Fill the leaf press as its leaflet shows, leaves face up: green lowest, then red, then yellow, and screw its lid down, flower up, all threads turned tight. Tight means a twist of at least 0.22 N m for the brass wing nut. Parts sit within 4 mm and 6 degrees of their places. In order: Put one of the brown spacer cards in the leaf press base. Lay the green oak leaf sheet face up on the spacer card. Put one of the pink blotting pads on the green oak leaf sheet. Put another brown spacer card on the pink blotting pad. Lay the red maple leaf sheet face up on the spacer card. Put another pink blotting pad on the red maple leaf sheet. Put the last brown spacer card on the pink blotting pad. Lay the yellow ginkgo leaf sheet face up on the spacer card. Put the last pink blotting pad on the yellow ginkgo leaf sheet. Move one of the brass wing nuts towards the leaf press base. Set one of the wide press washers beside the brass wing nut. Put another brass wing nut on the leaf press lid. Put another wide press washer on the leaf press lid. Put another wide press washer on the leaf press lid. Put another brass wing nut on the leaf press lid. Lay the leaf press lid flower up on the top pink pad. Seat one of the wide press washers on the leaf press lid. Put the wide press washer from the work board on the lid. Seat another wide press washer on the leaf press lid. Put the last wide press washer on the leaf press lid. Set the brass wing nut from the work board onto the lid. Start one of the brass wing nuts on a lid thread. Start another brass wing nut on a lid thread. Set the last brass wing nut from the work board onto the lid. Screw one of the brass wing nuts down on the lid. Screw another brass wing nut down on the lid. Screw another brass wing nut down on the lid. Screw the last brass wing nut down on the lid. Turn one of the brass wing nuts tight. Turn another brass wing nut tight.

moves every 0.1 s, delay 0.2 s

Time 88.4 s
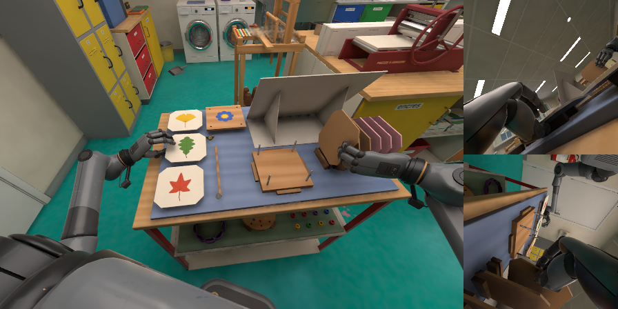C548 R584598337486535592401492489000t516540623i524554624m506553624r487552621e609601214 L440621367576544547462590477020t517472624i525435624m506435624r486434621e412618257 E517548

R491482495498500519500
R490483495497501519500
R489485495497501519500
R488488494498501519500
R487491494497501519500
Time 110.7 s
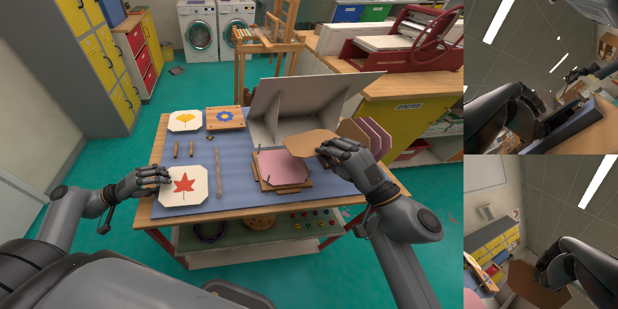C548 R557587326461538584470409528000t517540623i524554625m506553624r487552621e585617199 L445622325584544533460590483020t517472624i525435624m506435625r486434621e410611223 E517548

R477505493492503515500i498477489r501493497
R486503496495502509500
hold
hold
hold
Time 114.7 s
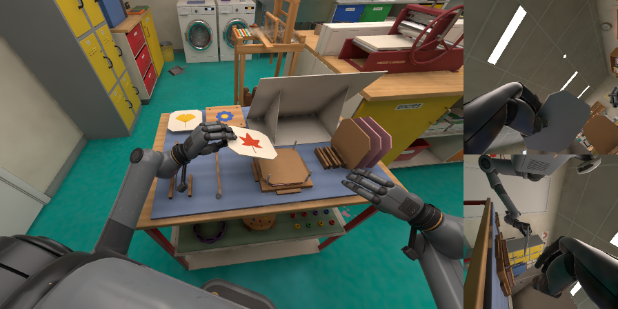C549 R584606314459538583426433494016t517530623i525563625m506563624r486563621e594611199 L500590343592517535480598503000t517460623i524445625m506447624r487450621e423623249 E517548

R540499506508495486500 L535498497e509503509
R539499507508495485500 L520500498e505501505
R536499509508495485500 Le502500501
R531499515508495485500 L500501499500500499500
R525501522508495485500
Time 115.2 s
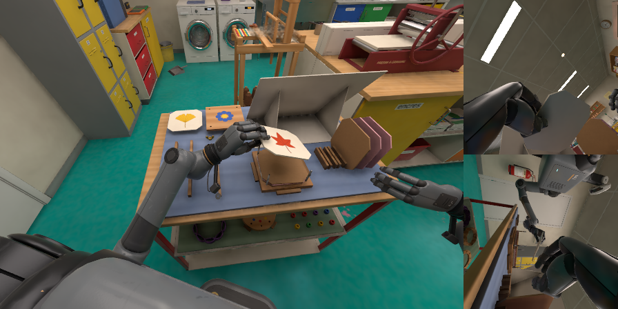C548 R606606317460535584413458476016t517530623i525563625m506563624r486563621e606604212 L521589342592518535480598503000t517460623i524445625m506447624r487450621e428624255 E517548

R519501527507495486500
R513502527506496488500 Lr501507497
R507501518504498493500
R503500508501499497500
hold
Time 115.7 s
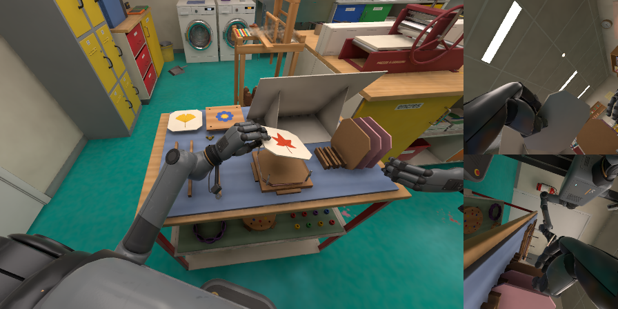C549 R619606329460533586408486462016t517530623i525563625m506563624r486563621e612595229 L521589341592517535481598503000t517460623i524445625m506448624r487450621e429625254 E517548

L500499500
hold
hold
R500504510 L506503501502501507500
R500507520500500499500 L511506501503502513500e477491524
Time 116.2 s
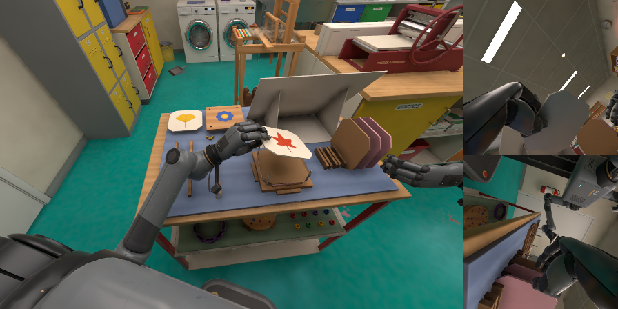C548 R620606331460533585408488461016t517530623i525563625m506563624r486563621e613593232 L522589342592517535481598503000t517460623i524445625m506448624r487451621e429625254 E517548

R499508526 L513507502503502515500e474488529
R499507524 L513507502504502515500e476486530
R500504513 L513506501504503515500
L513506501504503515500
R500500500 L513507501504502514500
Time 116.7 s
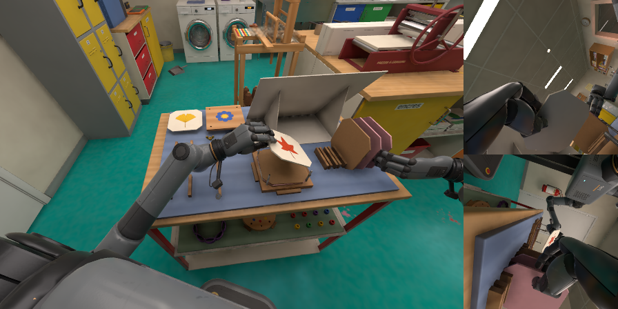C549 R620609340460533585408489461016t517530623i525563625m506563624r486563621e611591243 L527593342588534534461592509000t517460623i524445625m506448624r487451621e419620266 E517548

R500500500 L512508501503501512500
L511509501502501507500
L509508501
L505505500
L502502499
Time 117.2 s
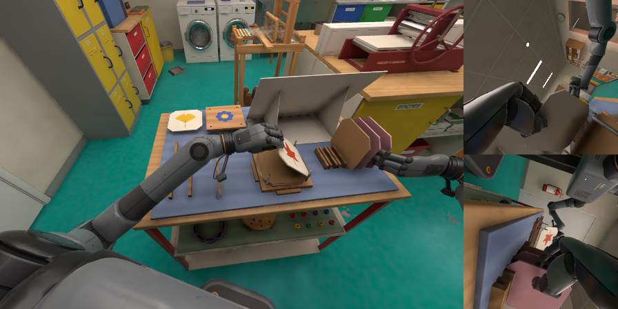C549 R620610342460533585408489461016t517530623i525563625m506563624r486563621e611590244 L533598343579551533442580516000t517460623i524445625m506448624r487451621e415613279 E517548

hold
hold
hold
R501500499t500502501i500496500m500498501r500497500 L499509500494497499500t504473488i499516493m500508496r500505498
Rt500504501i499494500m500496501r500495500 L497518500489494498500t501490497i500506498m500503499r500502499
Rt500505500i499494500m500495500 L496521500488492497500t500501500i500499500m500499500r500499500
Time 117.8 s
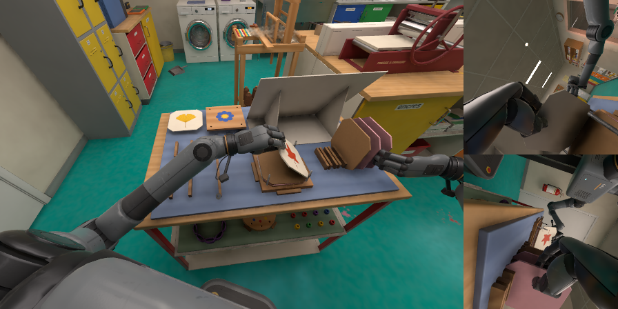C548 R620610342460533585408489462016t517530623i525563625m506563624r486563621e611590244 L534599344579551533442579516000t517460623i524445625m506448624r487451622e416613280 E517548

Rt500506500i499494500m500494500r500495500 L497523501488492498500t500501500i500498500r500499500
Rt500506500i499494500m500494500r500495500 L497523502487492498500t500500499i500497500m500498500r500498500
R501500500500502500500t500505500i499494500m500495500r500495500 L495520502488493497500t500500499i500497500m500497500r500498499
R500498496500508497500i500496498m500498499r500499500 L493517501490494498500t500503499i501494500m500493500r499493499
R499497493501514494500t502515494i499489495m500495497r500497499 L492514500492494499500t501509499i501491500m500488499r499489499
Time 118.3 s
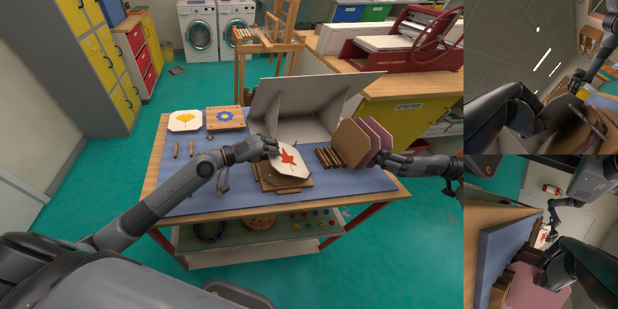C549 R620610341460533585408489461003t517537624i524556626m506556625r487557621e611590244 L531609344577556532444582492003t516464624i524444624m506446625r487448622e415617270 E517548

R500495490501517494500t504528486i499482491m500491495r500495498 L488508498495496499500t501510500i501494500m500491500r499491499
R500492489501517495500t506537479i498477488m500489494r500494497 L484502497t500506500r499492500
R500484491501512496500t505535481e499506472 L482500497t500501501
R501476493i498476489m500488494 L481500498
R502468496501502502500t506535481 L478497503500500501500
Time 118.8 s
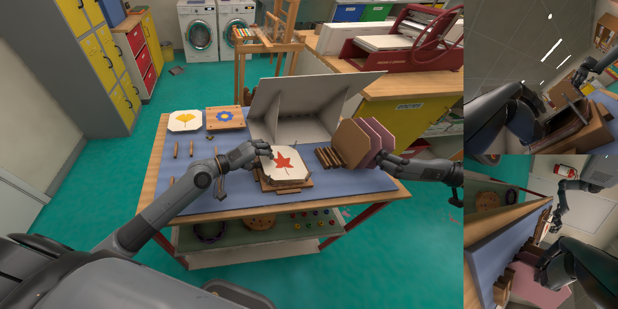C549 R620609339484536592401498484000t517540623i524554625m506555625r487555621e611597226 L525615343576557532447582477021t517472623i525435624m506434624r486437620e414618262 E517548

R502461498500501505500m500489495r500497499 L473494511499499502500
R502452498499500507500 L466488519498497503500t500499500
R502446497499500508500 L461483526498496503500
R501444497499500509500 L459481530497495504500
R498448497499500511500 L458482532497495504500
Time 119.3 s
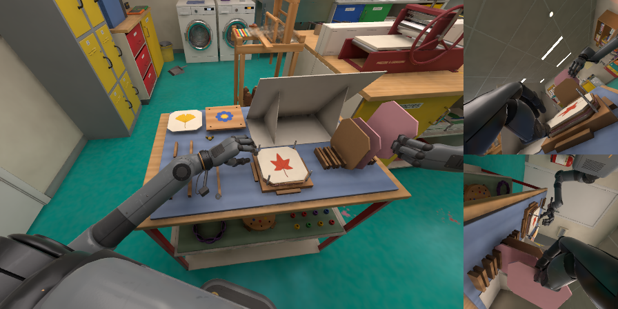C549 R621590336487535593401493489000t516540623i524554625m506554625r487554620e614593223 L511612348573560533446580475021t517472624i525435624m506434624r486434621e404612262 E517548

R493464498499500514500 L459486534497495504500
R488481499498500517500 L459490536497495504500
R485493499498501518500 L460493538498495505500
R483497499498501519500 L460496539498495505500
R481497499498500519500e487521498 L461498540497495504500
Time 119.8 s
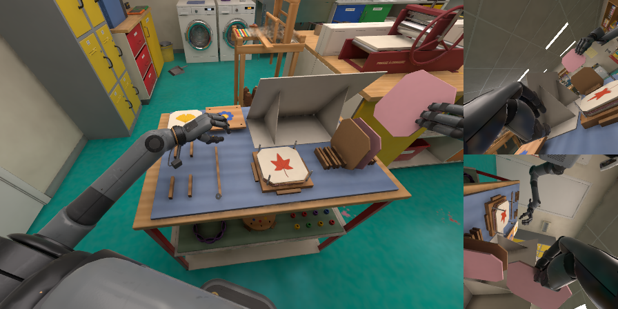C548 R618567335480535592405470490000t516540623i524554625m506554625r487554620e617588226 L488604366566566536443575466020t517472624i525435624m506434624r486434621e397604267 E517548

R481498498498500519500 L461499541497495504500
R481499498498501518500 L461500541498495504500
R480501498498501518500 L461500540498495504500
R478502497498500519500 L462500541497494504500
R476503497498500519500 L461500541497494505500
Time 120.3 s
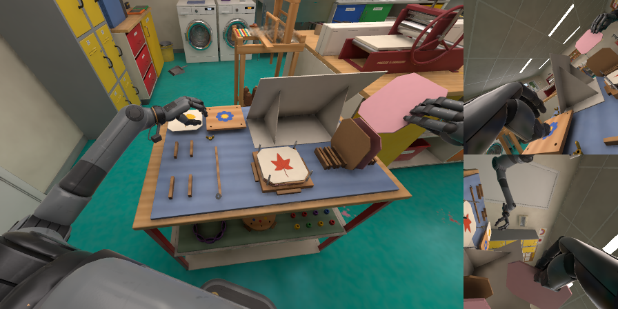C549 R608566334470530591421439494000t516540623i524554625m506554625r487554620e611598223 L467602388557573538441569457020t517472624i525435624m506434624r486434621e397599278 E517548

R474505496498501518500 L461501540497495505500
R472508495498501518500 L460503537498495505500
R472509494498500519500 L457512526498494505500
R472509494498500519500 L455520514497494505500
R472510494498500518500 L460524503498495504500
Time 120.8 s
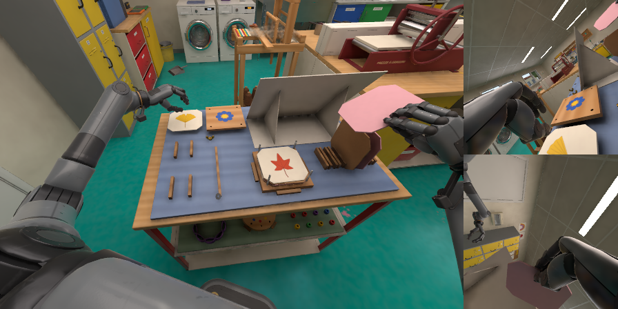C549 R594568333462522590447415498000t516540623i524554625m506554625r487554620e600610218 L445603409548579539440562449020t517472624i525435624m506434624r486434621e400592293 E517548

R471511494497500518500 L468522497499496503500
R470512494496501517500 L482514496499497502500
R468513494495501515500e464514484 L494504498
R462517493490501511500e472508478
R455521491485501507500
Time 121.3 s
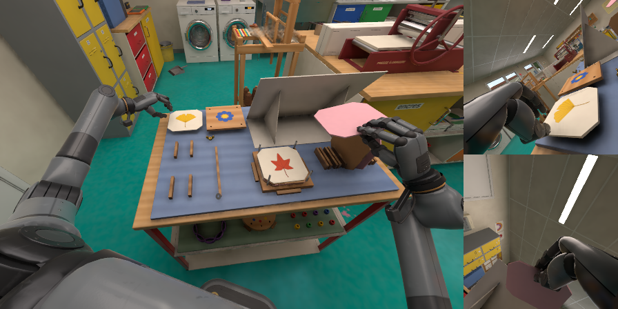C549 R578573329457513589479402504000t516540623i524554625m506554625r487554620e582620210 L426614411540583539441556442020t517472624i525435624m506434624r486434621e400591293 E517548

R451522490483501505500
R452523490483501505500
R459521492484501504500
R467517494487501503500
R481510496493501502500
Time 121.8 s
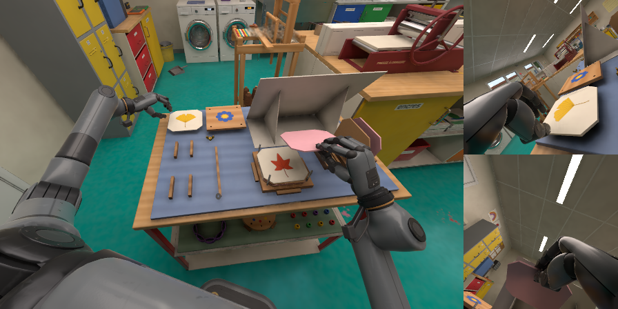C548 R554585325457529585495405530000t516540623i524554625m506554625r487554620e574621197 L426614411540583540441556441020t517472624i525435624m506434624r486434621e400591293 E517548

hold
hold
R500500500500499499500
R500500500
hold
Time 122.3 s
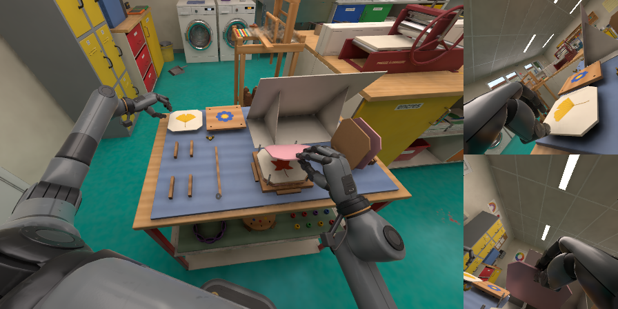C548 R545590323457538582498409542000t516540623i524554625m506554625r487554620e576619192 L426614411540583540441556441020t517472624i525435624m506434624r486434621e400591293 E517548

R500501501
R498508505500498500500
R497516510499495500500
R497519512499495499500
R497519511500496499500
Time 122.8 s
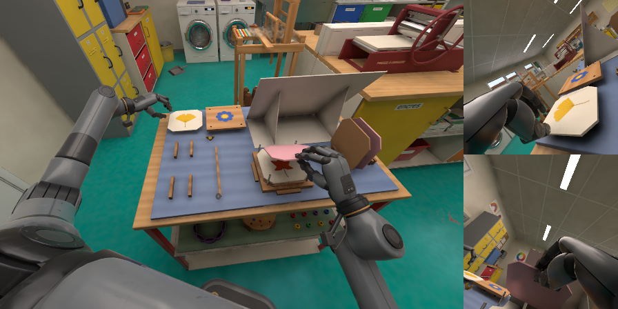C548 R545591324456539581497409542000t516540623i524554625m506554625r487554620e577619194 L426614411540583540441556441020t517472624i525435624m506434624r486434621e400591293 E517548

R498514509
R499509508
R499505505
hold
hold
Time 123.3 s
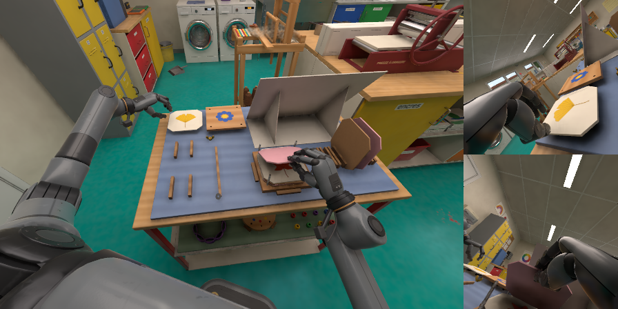C548 R544600330451539578494409542000t516540623i524554625m506554625r487554620e575621199 L426614411540583540441556441020t517472624i525435624m506434624r486434621e400591293 E517548

hold
hold
R500509498501498497500t505528487i498482492m500492496 L500509499
R499518496502497494500t502510497i499494498m500497499r500499500 L501519498500499500500e501505497
R499521496503497493500t500499500i500501500m500501500r500501500 L503521498
R498521496503497493500t500499500r500502500e490503498 L504518500500499500500
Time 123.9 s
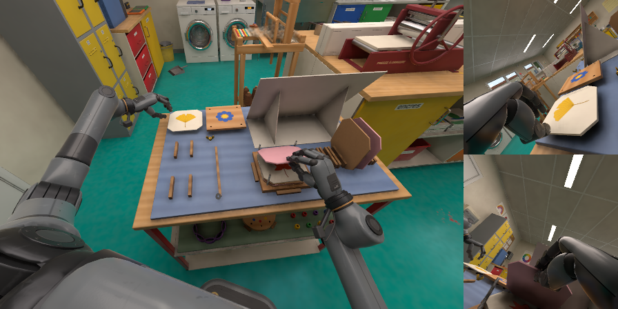C548 R543602330451540578491409541000t516540623i524554625m506554625r487554620e574621199 L426615411540583540441556442020t517472624i525435624m506434624r486434621e400592293 E517548

R499519495503497494500t500499499i500502500m500502500r500503500 L507513501
R500514493502497496500t500499499i500502500m500503500r500503500 L508507501501500499500
R502507488501498497500t500496500i501508500m500506500r499506500 L506502499504498494500
R503502483t500493500i501511500m500507500r499507500 L502502498507497489500t500501500
R503499480501500498500i501506499 L499502498509496487500
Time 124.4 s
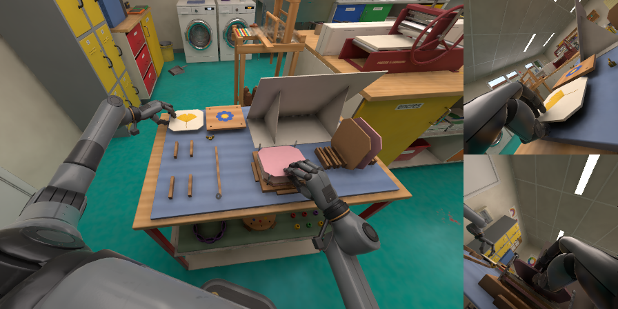C549 R543611326452541577479409535004t516536623i524557626m506556625r487556620e570622197 L429623411539582541442557441020t517471624i525435624m506434624r486434621e402595291 E517548

R505496479502499496500t500497500i500501499 L499502499509496486500
R509489477504498491500 L500502499509497486500t500502500
R514484478506497486500t500501500i500499500 L500502499509497485500
R519486483507497483500i500499500 L500501499509496485500
R522490490507497483500 L501501498508497486500
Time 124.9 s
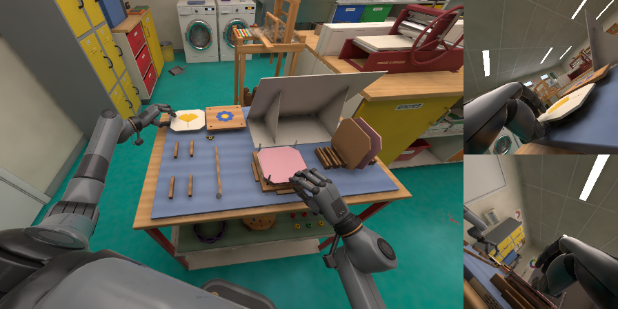C548 R546609316454542578471410532017t516529624i525564625m506563625r486563620e572618187 L430623411553565555461576448020t517471623i525435624m506434624r486434621e408604288 E517548

R527494497507497483500 L504500500505498491500
R531497503507497483500 L507499501
R533499505506497483500e520495512 L509499502t501502501
R533499505506497483500 L509499501
R533500505507497483500 Lt501500500
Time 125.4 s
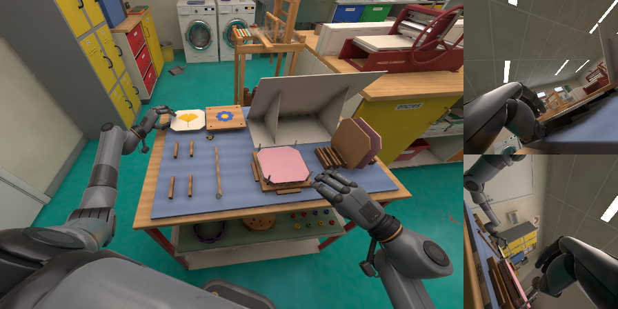C548 R559605311464545581442421518016t517530624i525563625m506563625r486563620e583612185 L431622411561547563479587456021t516472623i525435624m506434624r486434621e415609287 E517548

R533500505507497483500 L502500500t500499500
R533499505507497483500
R533499505507497483500
R533500505506497483500
R532500506506497483500
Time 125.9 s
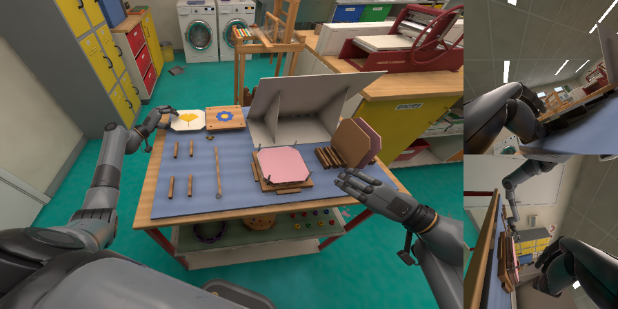C548 R577605314473544585419442504016t517530624i525563625m506563625r486563620e594609191 L434622411561547563479587456021t517473624i525435624m506434624r486434621e416610287 E517548

R531500507507497483500
R529501509507497483500
R524501515506497483500
R518501521506498483500
R513502525506498484500
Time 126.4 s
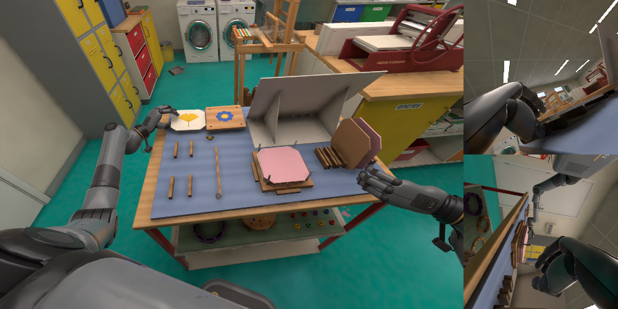C548 R595605317481540590404471493016t517530624i525563625m506563625r486563620e602604198 L434622411561547563479587456021t517473624i525435624m506434624r486434621e416610287 E517548

R510502525506498485500
R506501517504499491500
R502500507502499496500
R501500501
hold
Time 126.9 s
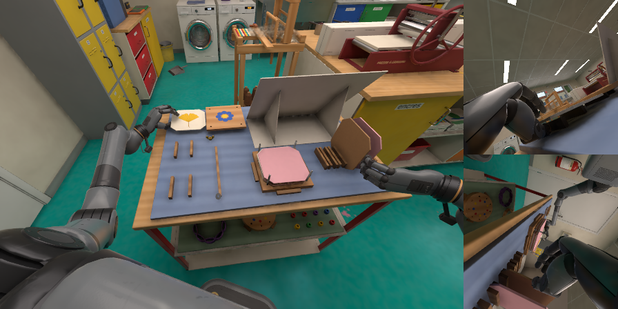C549 R602605329487535593401499487016t517530624i525563625m506563625r486563620e608601209 L434622411561547563479587456021t517473624i525435624m506434624r486434621e416610286 E517548

R500500500
hold
R499500502
R499504510
R498508518499501500500
R498510523
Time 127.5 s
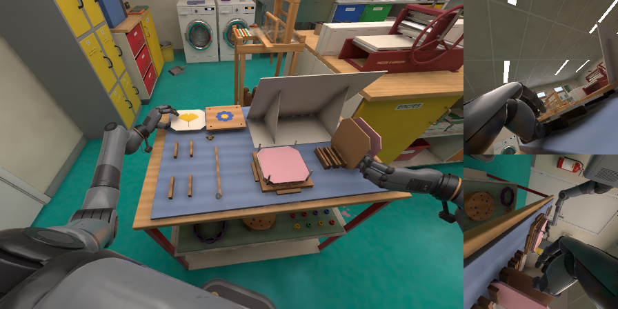C548 R603605330487534593401500487016t517530624i525563625m506563625r486563620e608601210 L434622411561547563479587456021t517473624i525435624m506434624r486434621e416610287 E517548

R498509522e496505520
R499505513
hold
hold
hold
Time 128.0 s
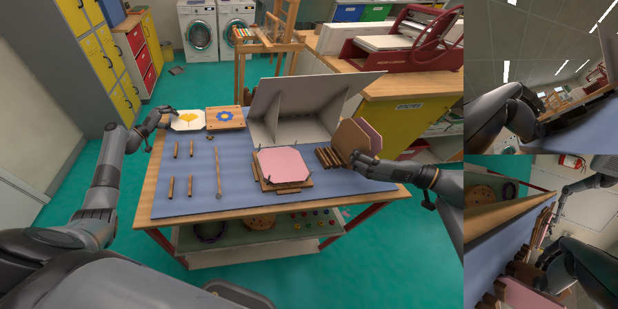C549 R602610340488535593401499487015t517531623i525563625m506563625r486563620e607603219 L434622411561547563479587455021t517473624i525435624m506434624r486434621e416610286 E517548

hold
Rt500499500
R501500500t501498500
L500500500
R501500500
hold
R501500500t500497501
hold
Rt499503501i500495500m500495500r500496501
Rt499504500
Rt500505500i499494500m500494500r500495500
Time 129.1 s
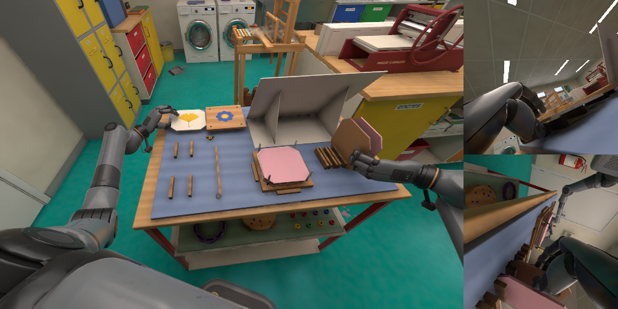C548 R602610340488535593401500488015t517531623i525563625m506563625r486563620e607602219 L434622411561547563479587456021t517473624i525435624m506434624r486434621e416610287 E517548

Rt500506500i499494500m500494500r501494500
Rt500505500i499494500m500494500r501494500
Rt500505500m500495500r500495500
Rt501507497i500495498m500497498r501493500
Rt503522491i499488494m500494496
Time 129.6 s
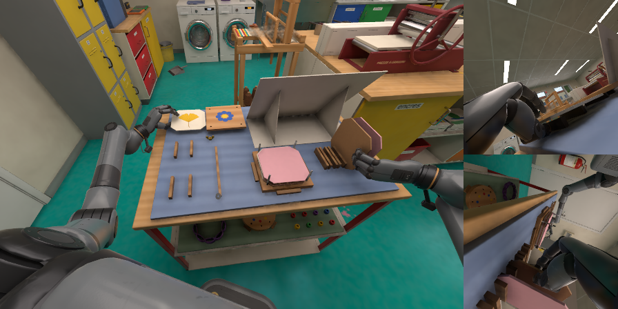C548 R602610340488535593401500488001t517537624i524556625m506555625r487556621e607602219 L434622411561547563479587456021t517473624i525435624m506434624r486434621e416610287 E517548

Rt505534482i498481490m500490494r501494497
Rt506537480i498479490m500489494r501491496
R501494499
R500484499i498479490r501492496
R500475498500500502500r501491496
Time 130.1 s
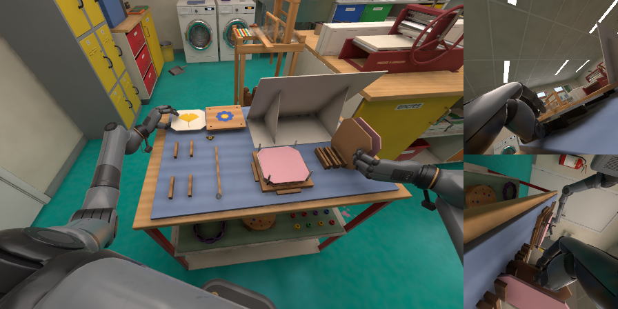C549 R602610340488535593401500488000t516539623i524554624m506554624r487553622e607602219 L434622411561547563479587456021t517473624i525435624m506434624r486434621e416610287 E517548

R499472496500501504500
R495476496499501509500
R493479496498500514500
R492482496498500517500
R492483495498500518500
